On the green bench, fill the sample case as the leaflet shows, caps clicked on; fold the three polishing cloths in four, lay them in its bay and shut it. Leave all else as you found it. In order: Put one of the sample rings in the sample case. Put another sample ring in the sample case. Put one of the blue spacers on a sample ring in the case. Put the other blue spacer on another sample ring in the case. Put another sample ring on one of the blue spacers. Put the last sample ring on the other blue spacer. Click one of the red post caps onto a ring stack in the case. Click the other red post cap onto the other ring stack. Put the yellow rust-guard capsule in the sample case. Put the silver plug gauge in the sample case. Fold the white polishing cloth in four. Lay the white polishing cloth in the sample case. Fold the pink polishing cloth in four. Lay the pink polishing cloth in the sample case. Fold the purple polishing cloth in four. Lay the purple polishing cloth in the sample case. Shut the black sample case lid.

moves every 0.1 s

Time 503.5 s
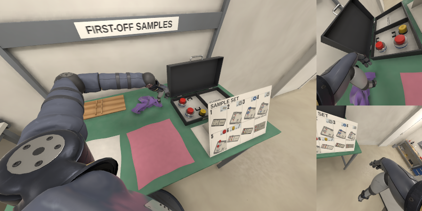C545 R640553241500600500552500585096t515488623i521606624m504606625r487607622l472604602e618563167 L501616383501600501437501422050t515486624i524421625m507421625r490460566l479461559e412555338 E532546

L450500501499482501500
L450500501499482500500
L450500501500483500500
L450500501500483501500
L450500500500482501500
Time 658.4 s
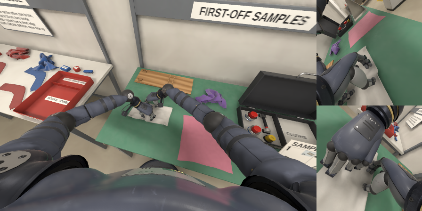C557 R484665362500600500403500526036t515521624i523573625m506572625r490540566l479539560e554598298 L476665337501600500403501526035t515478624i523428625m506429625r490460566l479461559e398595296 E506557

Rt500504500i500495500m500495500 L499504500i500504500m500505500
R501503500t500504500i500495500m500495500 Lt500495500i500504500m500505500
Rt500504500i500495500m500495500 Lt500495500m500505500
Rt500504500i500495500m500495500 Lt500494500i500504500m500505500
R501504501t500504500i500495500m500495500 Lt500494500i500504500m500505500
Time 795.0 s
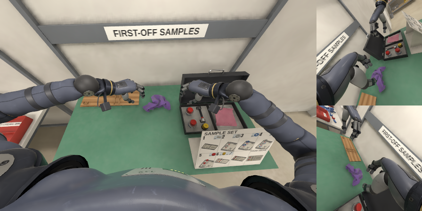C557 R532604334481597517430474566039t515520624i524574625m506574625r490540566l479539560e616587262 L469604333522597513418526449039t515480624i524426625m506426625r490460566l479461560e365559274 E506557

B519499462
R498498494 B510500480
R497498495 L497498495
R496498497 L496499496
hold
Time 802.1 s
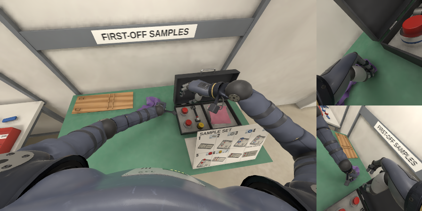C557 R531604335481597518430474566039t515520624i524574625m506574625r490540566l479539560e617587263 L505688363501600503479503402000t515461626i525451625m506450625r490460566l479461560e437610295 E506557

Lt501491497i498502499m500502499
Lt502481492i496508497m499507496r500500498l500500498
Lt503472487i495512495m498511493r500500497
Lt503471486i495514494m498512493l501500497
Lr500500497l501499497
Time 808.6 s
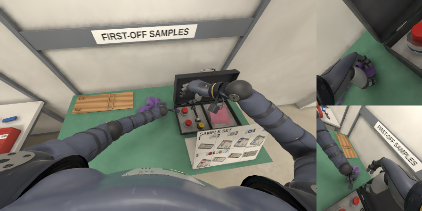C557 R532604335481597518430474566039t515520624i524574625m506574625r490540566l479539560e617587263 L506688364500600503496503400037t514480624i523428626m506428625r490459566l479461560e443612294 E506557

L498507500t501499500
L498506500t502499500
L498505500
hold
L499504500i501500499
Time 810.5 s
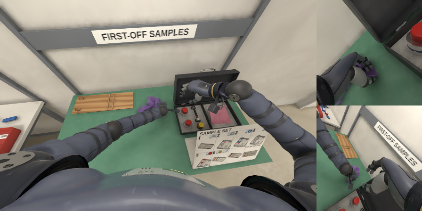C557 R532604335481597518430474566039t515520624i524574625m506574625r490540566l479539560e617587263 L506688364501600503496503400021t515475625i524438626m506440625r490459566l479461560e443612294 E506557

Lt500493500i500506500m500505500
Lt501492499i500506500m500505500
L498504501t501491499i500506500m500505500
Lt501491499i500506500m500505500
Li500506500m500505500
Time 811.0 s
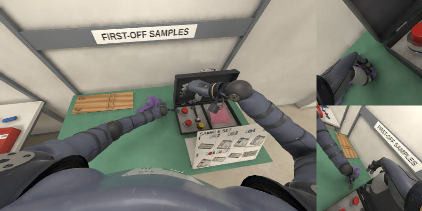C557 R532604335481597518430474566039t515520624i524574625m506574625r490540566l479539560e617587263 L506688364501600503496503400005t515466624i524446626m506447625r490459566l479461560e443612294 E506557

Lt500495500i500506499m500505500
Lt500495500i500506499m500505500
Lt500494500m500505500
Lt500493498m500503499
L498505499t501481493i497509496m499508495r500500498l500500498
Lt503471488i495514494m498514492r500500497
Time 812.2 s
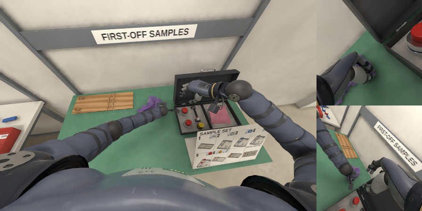C557 R532604335481597518430474566039t515520624i524574625m506574625r490540566l479539560e617587263 L506688364501600503496503400000t515465625i526453624m506451625r490460560l479460555e443612294 E506557

Lr500499497l500500498
L498503499l500499498
Lr500499498l500499498
L498504500
Lr499499499l500499499
Ll500499499
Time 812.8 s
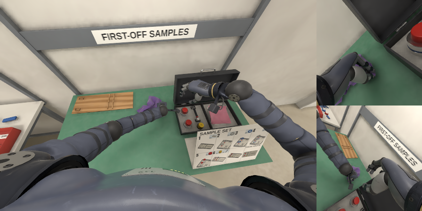C557 R532604335481597518430474566039t515520624i524574625m506574625r490540566l479539560e617587263 L506688364500600503496503400000t515465625i526454624m506451625r490458557l478459552e443612294 E506557

Lr500499499
Lr500499499
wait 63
L497495499500500500500
L494489496501501500500
L492480495502502500500
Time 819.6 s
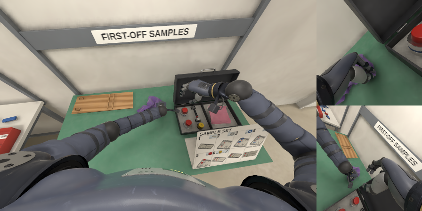C557 R531604335481597518430474566039t515520624i524574625m506574625r490540566l479539560e617587262 L505685362500600504495504400000t514465625i526454624m506451626r490457556l478458551e440612293 E506557

L491473494503502500500
L489468493503505500500
L487466491503508500500
L485466491503509499500e463491502
L484467491503510499500
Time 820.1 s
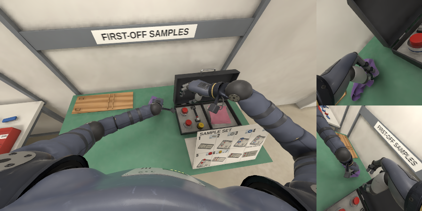C557 R531604335481597518430474566039t515520624i524574625m506574625r490540566l479539560e617587263 L498667358502599511483511402000t514465625i526454624m506451626r490457556l478458551e423610292 E506557

L483467491503511499500
L482467490503511499500
L482466490503510499500
L483466490503510499500
L484466490504511499500e467479500
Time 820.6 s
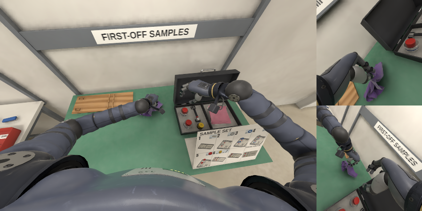C557 R532604335481597518430474566039t515520624i524574625m506574625r490540566l479539560e617587263 L490651354506599516466517407000t514465625i526454624m506451626r490457556l478458551e404603291 E506557

L484466491503511499500e468476501
L485466491502510499500e471476500
L487465492502509498500e474476500
L488465491501509498500
L488464492501509499500
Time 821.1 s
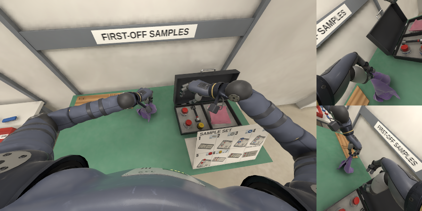C557 R532604335481597518430474566039t515520624i524574625m506574625r490540566l479539560e617587263 L482630348512597519449523417000t514464625i526454624m506451626r490457556l478458551e388590291 E506557

L489464492501509499500
L489464492501509499500
L489463492501509499500
L489463492501509499500
L490464492501509499500
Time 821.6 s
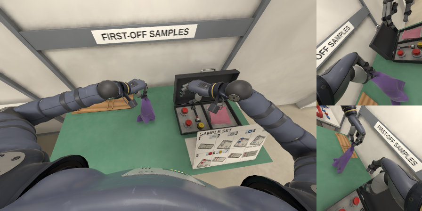C557 R532604335481597518430474566039t515520624i524574625m506574625r490540566l479539560e617587263 L476610344517597519436526427000t515464625i526454624m506451626r490457556l478458551e378576289 E506557

L491463492501509498500
L491463493501509498500
L491463493501509499500
L492463493501509499500
L493464493501509499500
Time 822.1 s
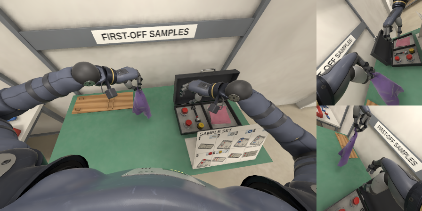C557 R532604335481597518430474566039t515520624i524574625m506574625r490540566l479539560e617587263 L472590340522596518426529440000t515464625i526454624m506451625r490457556l478458551e370563285 E506557

L494467494501508499500
L496472494501507499500
L497479496500505499500e496488497
L498486497500504499500
L498493499
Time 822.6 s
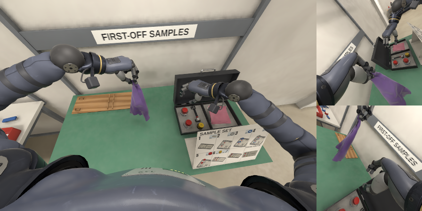C557 R532604335481597518430474566039t515520624i524574625m506574625r490540566l479539560e617587263 L470578337526595518420531448000t515464625i526454624m506452625r490457556l478458551e367556283 E506557

L499498500
hold
hold
hold
hold
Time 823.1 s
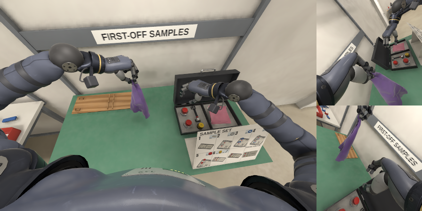C557 R532604335481597518430474566039t515520624i524574625m506574625r490540566l479539560e617587263 L470577337526595517420531448000t515464625i526454624m506452625r490457556l478458551e367555283 E506557

hold
hold
hold
hold
hold
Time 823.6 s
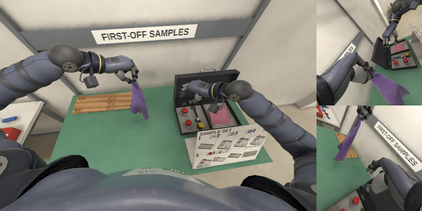C557 R532604335481597518430474566039t515520624i524574625m506574625r490540566l479539560e617587263 L470577337526595517420531448000t515464625i526454624m506452625r490457556l478458551e367555283 E506557

hold
hold
hold
hold
hold
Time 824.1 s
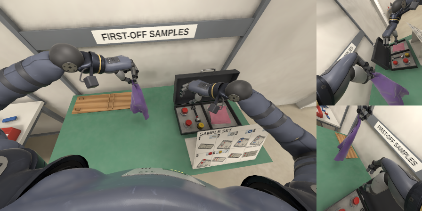C557 R532604335481597518430474566039t515520624i524574625m506574625r490540566l479539560e617587263 L470577337526595517420531448000t515464625i526454624m506452625r490457556l478458551e367555283 E506557

hold
hold
hold
hold
hold
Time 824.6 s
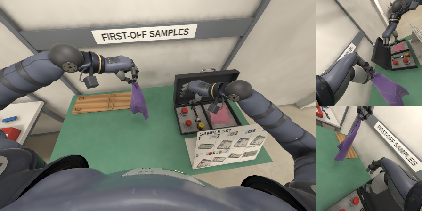C557 R532604335481597518430474566039t515520624i524574625m506574625r490540566l479539560e617587263 L470577337526595517420531448000t515464625i526454624m506452625r490457556l478458551e367555283 E506557

hold
hold
hold
hold
hold
hold
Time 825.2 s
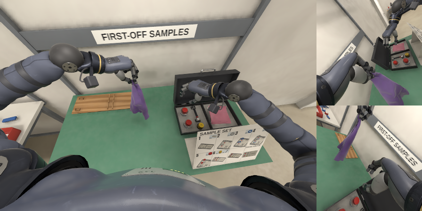C557 R532604335481597518430474566039t515520624i524574625m506574625r490540566l479539560e617587263 L470577337526595517420531448000t515464625i526454624m506451626r490457556l478458551e367555283 E506557

hold
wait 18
B496500498
B486500493
B473500488
B461500484
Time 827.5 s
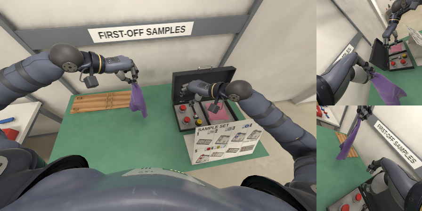C557 R531605334481597517430475566039t515520624i524574625m506574625r490540566l479539560e617587263 L470578337526595516420531448000t515464625i526454624m506451626r490457556l478458551e367555282 E506557

B450501480
L500497493 B443501475
B439501473
R500500500 B438501471
B440501471
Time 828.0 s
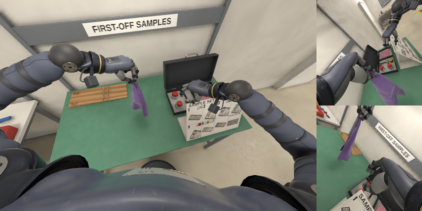C557 R532604335481597518430474566039t515520624i524574625m506574625r490540566l479539560e617587267 L470577338526595517420531448000t515464625i526454624m506452625r490457556l478458551e367555285 E506557

B446501474
B455501478
B466501483
R499501504 B479500490
B491500499
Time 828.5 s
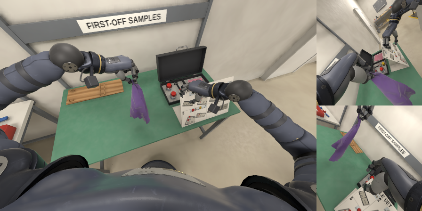C557 R531603335481596519430474566039t515520624i524574625m506574625r490540566l479539560e617587265 L470577338526595518420531448000t515464625i526454624m506452625r490457556l478458551e367556285 E506557

B499500509
B501500524
L499500501 B501500540
R498499498 L497499497 B500500553
B500500563
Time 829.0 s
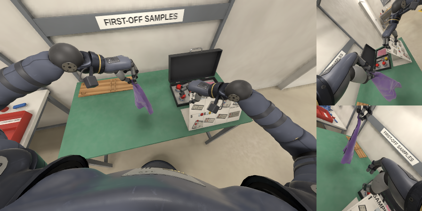C557 R531604335481597518430474566039t515520624i524574625m506574625r490540566l479539560e618587260 L469577337526595517420531448000t515464625i526454624m506451626r490457556l478458551e368555285 E506557

R497499498 B500500568
B500500568
B500500563
B500500555
B500500542
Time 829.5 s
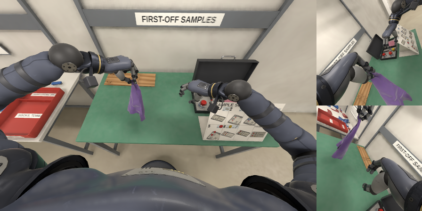C557 R531604335481597518430474566039t515520624i524574625m506574625r490540566l479539560e618587261 L469578337526595517420531448000t515464625i525454624m506451626r490457556l478458551e368555284 E506557

B500500526
R502500499 B501500511
R503500500 L503500500 B510500507
B525500512
B540501520
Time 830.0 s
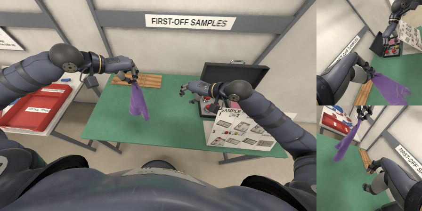C556 R531603336481596519430473566039t515520624i524574625m506574625r490540566l479539560e617587262 L470577338526595518420531448000t515464625i525454624m506451626r490457556l478458551e367556284 E506557

B549501525
L497503509 B552501526
B548501524
B538501520
L501497492 B524500512
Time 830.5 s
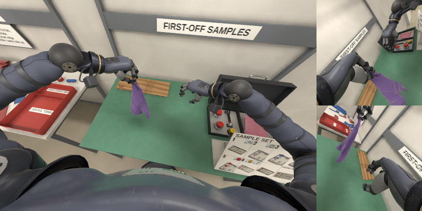C557 R531604334481597517430475566039t515520624i524574625m506574625r490540566l479539560e617587258 L469578337526595517420531448000t515464625i525454624m506451626r490457556l478458551e367555279 E506557

hold
hold
hold
hold
hold
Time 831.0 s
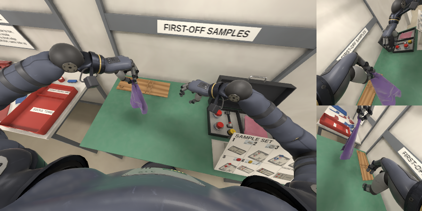C557 R531604335481597518430474566039t515520624i524574625m506574625r490540566l479539560e617587263 L470577338526595517420531448000t515464625i525454624m506451626r490457556l478458551e367555283 E506557

hold
hold
hold
hold
hold
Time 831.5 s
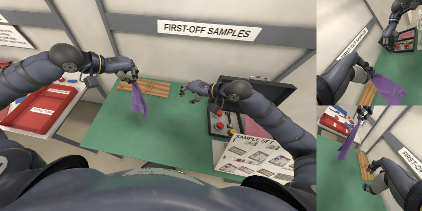C557 R531604335481597518430474566039t515520624i524574625m506574625r490540566l479539560e617587263 L470577337526595517420531448000t515464625i525454624m506451626r490457556l478458551e367555283 E506557

hold
hold
hold
hold
hold
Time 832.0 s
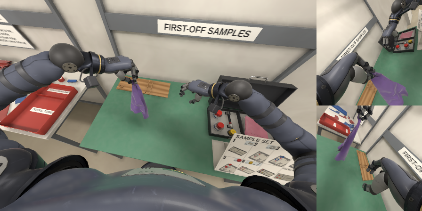C557 R531604335481597518430474566039t515520624i524574625m506574625r490540566l479539560e617587263 L470578337526595517420531448000t515464625i525454624m506451626r490457556l478458551e367555282 E506557

hold
hold
hold
hold
hold
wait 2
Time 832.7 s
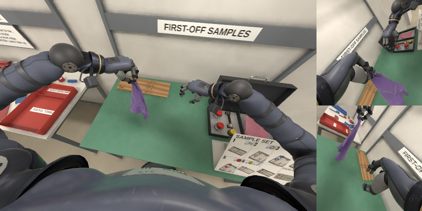C557 R531604335481597518430474566039t515520624i524574625m506574625r490540566l479539560e617587263 L470577337526595517420531448000t515464625i525454624m506451626r490457556l478458551e367555283 E506557

hold
hold
hold
hold
hold
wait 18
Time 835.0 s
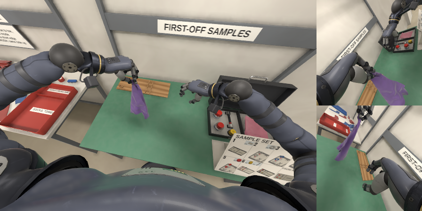C557 R531604335481597518430474566039t515520624i524574625m506574625r490540566l479539560e617587263 L470577337526595517420531448000t514464625i525454624m506451626r490457556l478458551e367555283 E506557

hold
hold
hold
hold
hold
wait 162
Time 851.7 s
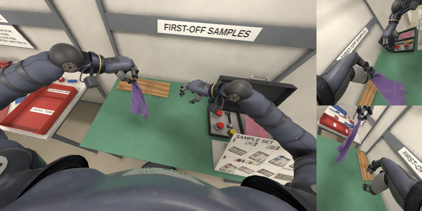C557 R531604335481597518430474566039t515520624i524574625m506574625r490540566l479539560e617587263 L470577337526595517420531448000t514464625i525454624m506451626r490457556l478458551e367555283 E506557

hold
hold
R499501500499502502500t500505500i500496500m500495500 L501500501
R498502500499504504500 L502500502
R497503501499506505500 L503500503
R497503502498507507500t500504500i500496500m500496500 L504500504
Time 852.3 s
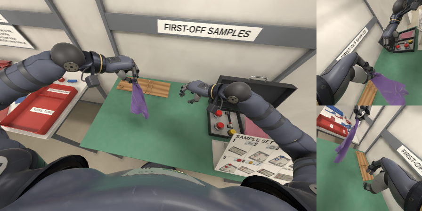C557 R531604335478596518433472569031t515524624i524571625m506570625r490540566l479539560e617589261 L470578338526595517420531448000t514464625i525454624m506451626r490457556l478458551e368556284 E506557

R496504501498508508500t500499500i500499500m501500500 L504500505
R495505501498509509500t500506499i500498500m500497499l500500499 L505499506
R495505501497510509500t500501500i500498500m500499500l500499500 L505499506
R495506502497510509500t500507499m500496499l500500499 L505500506
R495505502498510509500t501513497i499494499m500493498r500500497l500500498 L505500505
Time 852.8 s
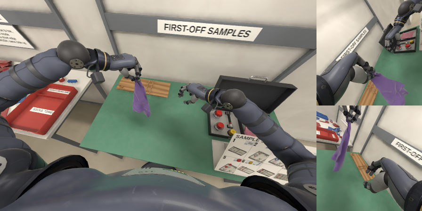C557 R528607336465592518453466581024t515528624i524567625m506566625r490540566l479539560e614595257 L473578341526595517420531448000t514464625i525454624m506451626r490457556l478458551e371557288 E506557

R495505501498510509500t500501500i500499500m500499500r501500500l501500500 L504500506
R495505501497509509500t500495501m500503501r500500501 L504499506
R495506501497509509500t499491502i501503501l500500501 L505499505
R495506501498510509500 L505500505
R495505501498510509500 L505500506
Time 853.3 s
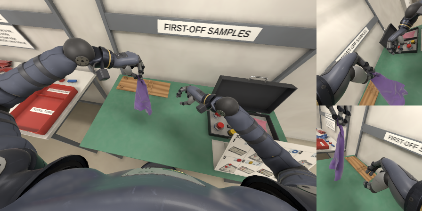C557 R524610337453586521474464590024t515527624i524567625m506567625r490540566l478539559e608603251 L476578344526595517420531448000t514464625i525454624m506451626r490457556l478458551e373559291 E506557

R495505501497510509500 L505500506
R495506501497510509500 L505500506
R494506501498510509500 L504500506
R495505501498510509500 L504499505
R495505501497509509500 L505499505
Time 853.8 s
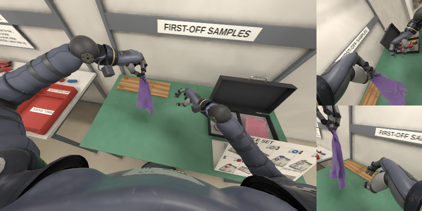C557 R521612338443578526498466594025t515527624i524567625m506567625r490540566l478539559e598613244 L478577348526595517420531448000t514464625i525454624m506451626r490457556l478458551e376560295 E506557

R495505501497509509500 L505500505
R494506501498510509500 L505500506
R494506501498510509500 L505500506
R494506501497510509500 L504500505
R494505501497510509500 L504500506
